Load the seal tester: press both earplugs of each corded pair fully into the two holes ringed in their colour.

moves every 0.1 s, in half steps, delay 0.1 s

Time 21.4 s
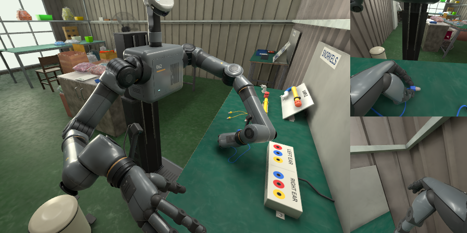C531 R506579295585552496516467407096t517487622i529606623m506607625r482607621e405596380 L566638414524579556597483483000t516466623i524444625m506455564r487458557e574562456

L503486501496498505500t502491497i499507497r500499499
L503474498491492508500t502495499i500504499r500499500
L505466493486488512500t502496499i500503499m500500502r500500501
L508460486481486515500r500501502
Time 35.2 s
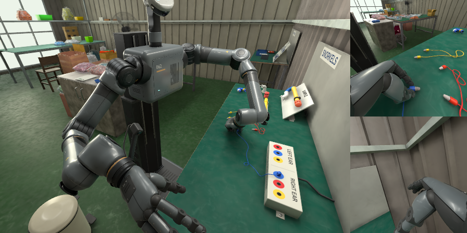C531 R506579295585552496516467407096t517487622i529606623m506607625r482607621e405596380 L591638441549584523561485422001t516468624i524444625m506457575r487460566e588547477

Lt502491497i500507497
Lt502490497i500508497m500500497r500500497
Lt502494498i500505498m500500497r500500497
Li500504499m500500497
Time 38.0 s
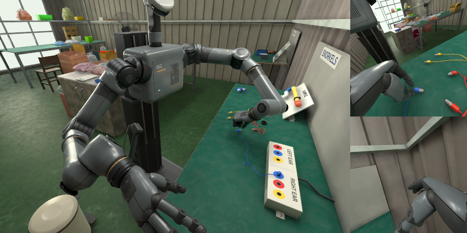C531 R506579295585552496516467407096t517487622i529606623m506607625r482607621e405596380 L591627436524593528580498440004t517469624i525439625m506456575r487460567e589546480

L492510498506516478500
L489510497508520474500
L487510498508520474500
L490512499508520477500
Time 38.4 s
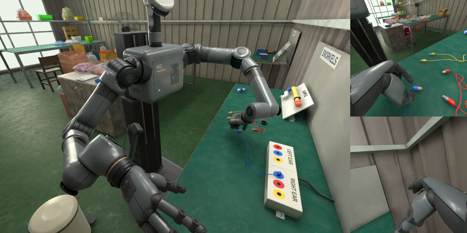C531 R506579295585552496516468407096t517487622i529606623m506607625r482607621e405596380 L590629435544585528569488429013t517474624i525433625m506456575r487460567e587545475

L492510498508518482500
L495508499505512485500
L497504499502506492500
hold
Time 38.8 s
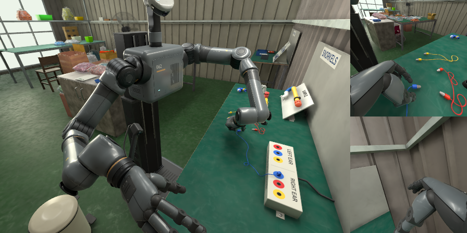C531 R506579295585552496516468407096t517487622i529606623m506607625r482607621e405596380 L589631435556579526560483422013t517474624i525433625m506456575r487460567e586544471

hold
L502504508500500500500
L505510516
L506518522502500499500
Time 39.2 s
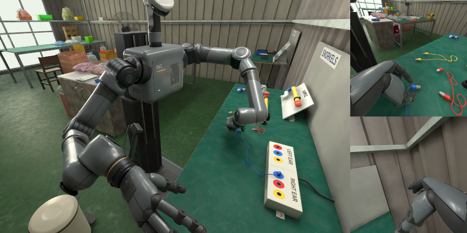C531 R506579295585552496516468407096t517487622i529606623m506607625r482607621e405596380 L589632437556579526560483421013t517474624i525433625m506456575r487460567e586545472

L508522526
L504524519
L501522509
L501518502
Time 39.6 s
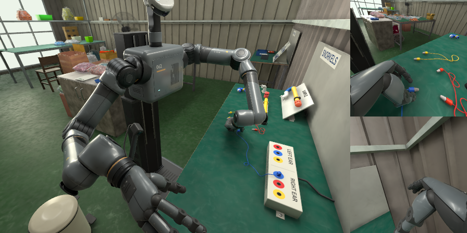C531 R506579295585552496516467407096t517487622i529606623m506607625r482607621e405596380 L590637441556578527560484421013t517474624i525433625m506456575r487460567e587547473

L500512500
L500506500
hold
hold
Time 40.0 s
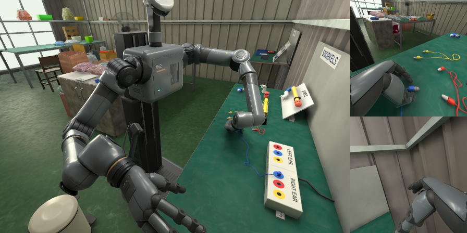C531 R506579295585552496516467407096t517487622i529606623m506607625r482607621e405596380 L590638441556578527560484421013t517474624i525433625m506456575r487460567e586548473

hold
Lt500494500i500504500
hold
L500502500t500494500i500505500
Lt500495500i500505500
Lt500495500i500505500
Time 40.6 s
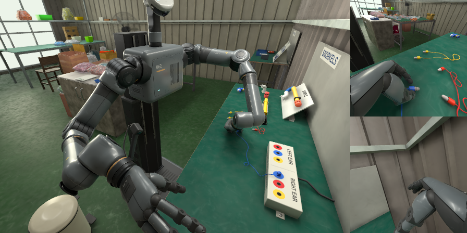C531 R506579296585552496516467407096t517487622i529606623m506607625r482607621e405596380 L590638441556578527560484421005t517469624i525437625m506456575r487460567e586548473

Lt500495500i500506500
Lt500500499i500506500
Lt500498499i500503499
L502500499t500494498i499506498m500500499r500500499
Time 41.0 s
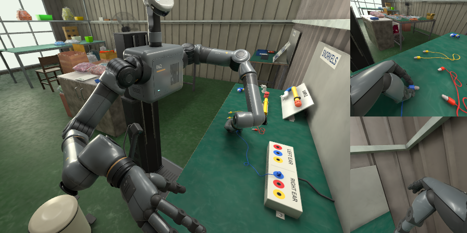C531 R506579295585552496516467407096t517487622i529606623m506607625r482607621e405596380 L590638441556578527560484421001t517466624i525441626m506456575r487460567e586548473

Lt501489497i499508496m500500497r500500497
L500500500
Lt501493498i500504498m500500497r500500497
Lt501495499i500503499m500500497r500500497
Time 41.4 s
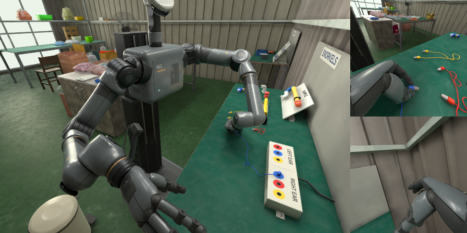C531 R506579295585552496516468407096t517487622i529606623m506607625r482607621e405596380 L591638441556578527560484421000t516465623i524442624m506456572r487460564e586548473

Lm500500497r500500497
Lm500500497
L500496500m500500497r500499498
L502490499499496503500
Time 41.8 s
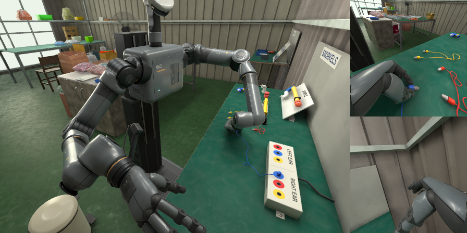C531 R506579295585552496516467407096t517487622i529606623m506607625r482607621e405596380 L590638441556578527560484421000t516465624i525441625m506456569r487460561e587547473

L503482498498490508500
L504474495499486514500
L506468490498482520500
L505466485496478521500
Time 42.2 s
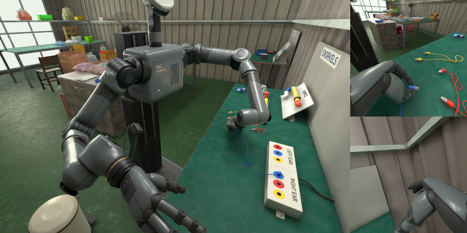C531 R506579295585552496516467407096t517487622i529606623m506607625r482607621e405596380 L591633440548583530567488427000t516465624i525441625m506456567r487459560e588546476

L506466483494474522500
L507468480493472525500
L508474474491474524500
L509480467490474522500t502495499i499505499
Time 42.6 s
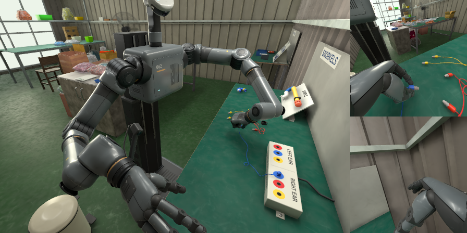C531 R506579295585552496516467407096t517487622i529606623m506607625r482607621e405596380 L591626435525591533582498442000t516465624i525441625m506456567r487459560e588547478

L507484464490472519500
L507486461489472520500
L507486461488472519500t502494498
L507486464487472517500
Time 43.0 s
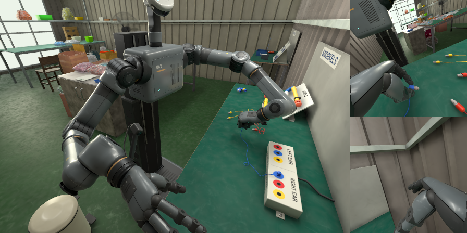C531 R506579295585552496516468407096t517487622i529606623m506607625r482607621e405596380 L592623427504596529591508460000t517465624i525441625m506456567r487459560e587552475

L507486464484472516500i500506498
L507486464484472516500t502493498i499507497m500499499r500499499
L507488464483472514500t502494499i500506498
L507488464482472513500t502495499i500504499m500500499
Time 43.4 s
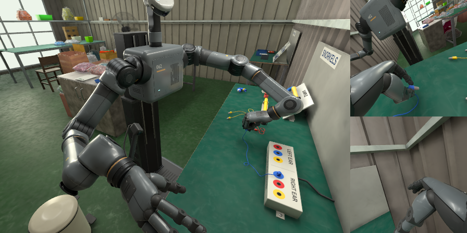C531 R506579295585552496516467407096t517487622i529606623m506607625r482607621e405596380 L593620418486598517596517479000t517465623i525441625m506456567r487458559e586556475

L505488465481472511500
L503486466481472511500m500501501r500501501
L504488467480470509500
L504488467479472508500
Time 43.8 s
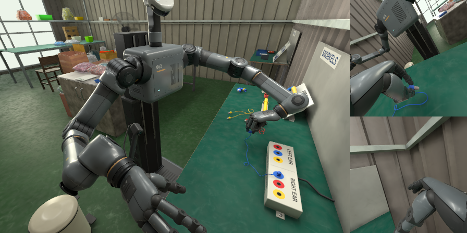C531 R506579295585552496516468407096t517487622i529606623m506607625r482607621e405596380 L594617409476597499597524498000t517465624i525441625m506456567r487458559e587559478

L504488467478472506500t501494498i499506498
L503488466477470504500t501495498i500505498m500500499r500500499
L504488467477470504500
L507490473479472503500t502494498i500506498
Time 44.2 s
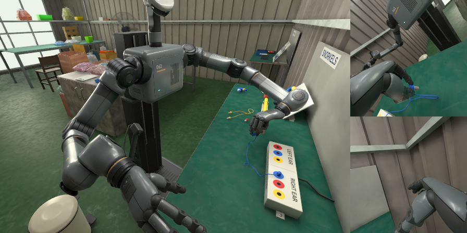C531 R506579295585552496516468407096t517487622i529606623m506607625r482607621e405596380 L594614401474594477594529515000t517465623i525441625m506456567r487459560e588561485

L512494477478470501500t502492498m500499499r500499499
L516498484478470499500t502491498i499508498m500499498r500499499
L519502489477472497500i499509497r500499498
L522504490477472497500i499508497
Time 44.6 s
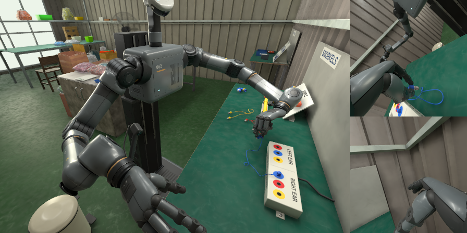C531 R506579295585552496516468407096t517487622i529606623m506607625r482607621e405596380 L597613396482589458589533531000t517464623i525441625m506455565r487458558e589564495

L523504491478470494500t502493498i500507497m500500499
L523504491477470492500t502494498i500505498
L523504491479472491500t502495499i500504499m500500501r500500501
L522506490481472490500m500500502r500501502
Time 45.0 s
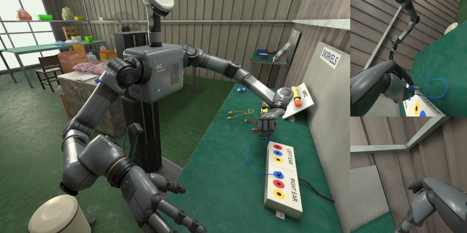C531 R506579295585552496516468407096t517487622i529606623m506607625r482607621e405596380 L603614393497581441582536544000t517465623i525441625m506455564r486458557e587569506

L522506490480472489500
L521506488480472489500t501494498i499506498
L521504488481472488500t501495498i500505498m500500501
L517504490484474488500r500500501
